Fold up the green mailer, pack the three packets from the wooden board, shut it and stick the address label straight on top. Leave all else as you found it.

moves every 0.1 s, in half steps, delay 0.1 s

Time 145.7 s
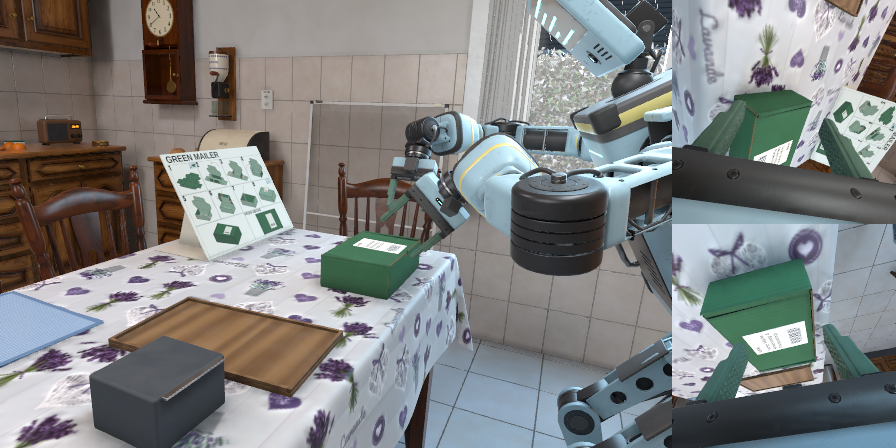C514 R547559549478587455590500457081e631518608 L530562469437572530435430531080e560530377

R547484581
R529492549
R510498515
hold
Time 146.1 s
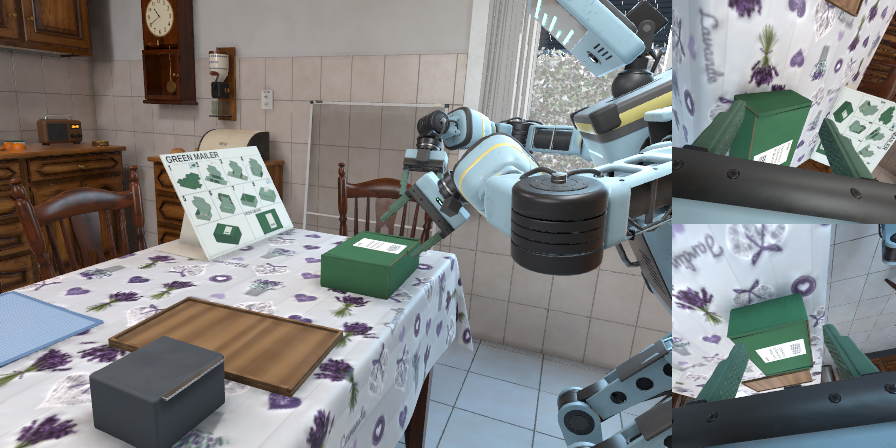C514 R555556563479587455590500457081e640517613 L530562470437572530435430531080e560530377

hold
hold
hold
L503500501
hold
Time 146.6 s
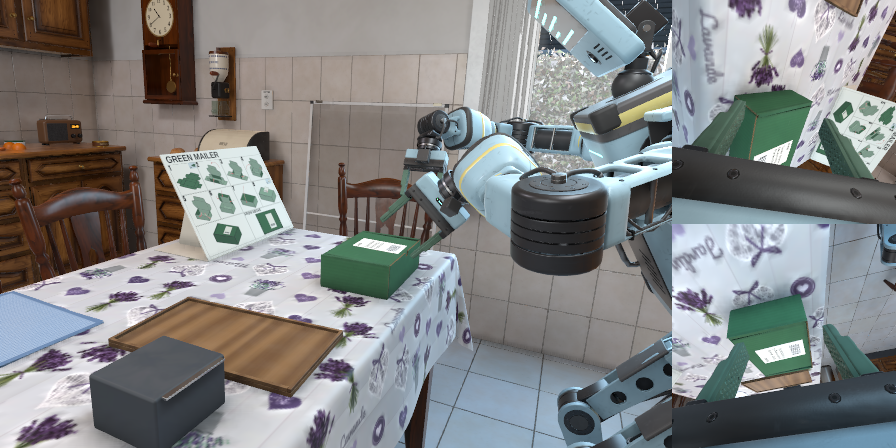C514 R555557563479587455590500457081e639517613 L530562469437572530435431531080e560530377

L502498499
hold
L500500500
hold
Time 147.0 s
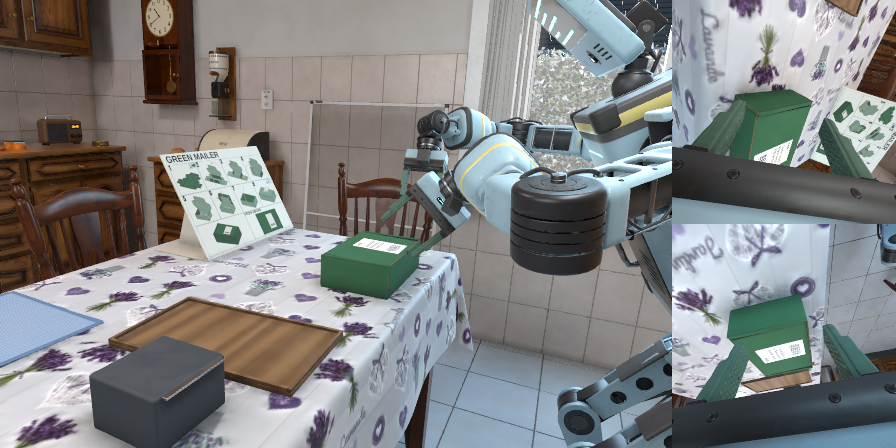C514 R555557563479587455590500457081e639517613 L530561469437572530435431531080e560530377

hold
hold
hold
hold
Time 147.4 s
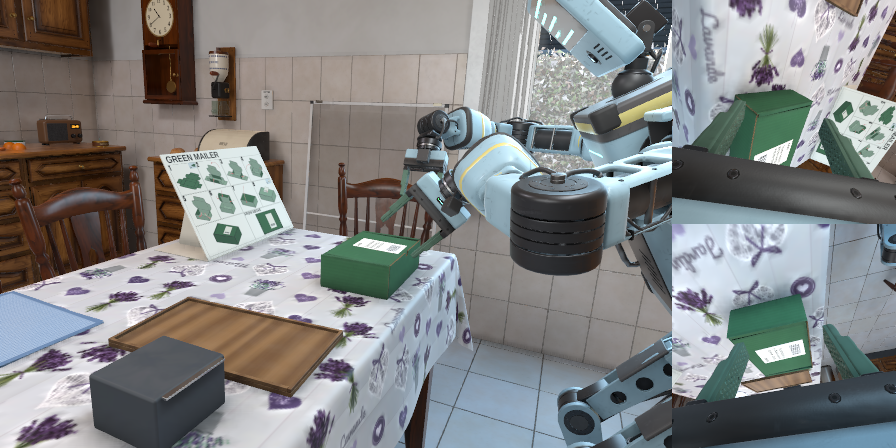C514 R555557563479587455590500457081e639517613 L530562470437572530435431531080e560530377

hold
hold
